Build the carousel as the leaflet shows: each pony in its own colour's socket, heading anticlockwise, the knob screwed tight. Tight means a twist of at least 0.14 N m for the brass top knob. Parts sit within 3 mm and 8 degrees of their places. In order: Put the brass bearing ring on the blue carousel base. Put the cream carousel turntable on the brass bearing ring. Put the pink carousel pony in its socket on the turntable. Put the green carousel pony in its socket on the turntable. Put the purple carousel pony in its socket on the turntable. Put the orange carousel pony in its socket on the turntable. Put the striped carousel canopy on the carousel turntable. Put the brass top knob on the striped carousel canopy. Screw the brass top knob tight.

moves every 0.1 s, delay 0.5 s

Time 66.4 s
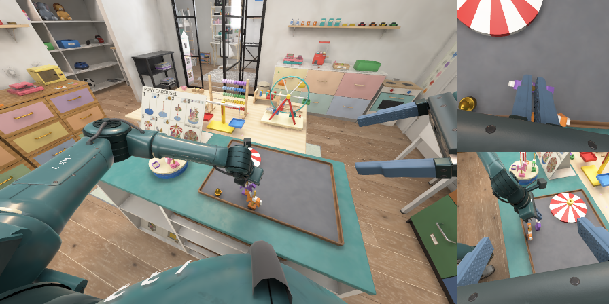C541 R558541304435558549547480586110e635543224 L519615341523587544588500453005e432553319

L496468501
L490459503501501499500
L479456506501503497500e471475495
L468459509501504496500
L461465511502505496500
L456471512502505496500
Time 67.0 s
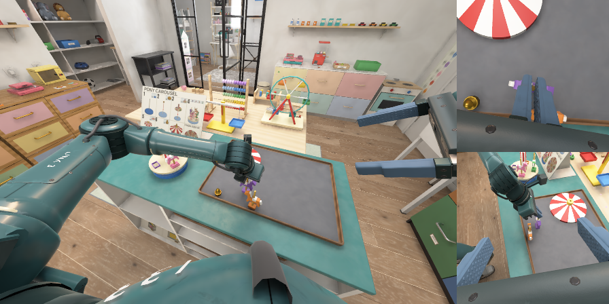C541 R558541304435558549547480586110e635543224 L518610341523587544588500453006e431551319

L454476514502505495500
L452479514502505495500
L451482514501506495500e455495464
L450485514501506496500
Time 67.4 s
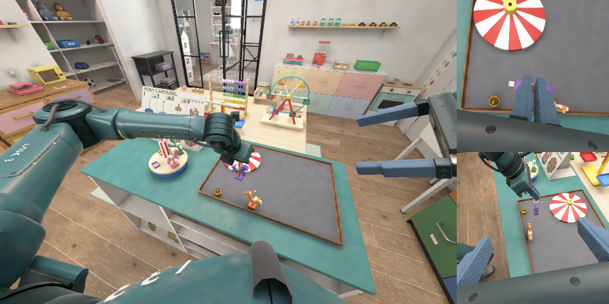C541 R558541304435558548547480586110e635543224 L508591344529585545586497449006e420541317

L449487515502505496500
L449489514502505495500
L449490514501505495500
L449491514501505496500
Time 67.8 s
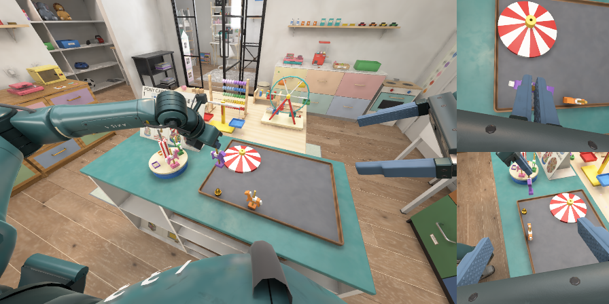C541 R558541304435558548547480586110e635543224 L488581349538581544581493442006e397539305

L448493514502505496500
L448496514502505496500
L448501515501504497500
L448505515
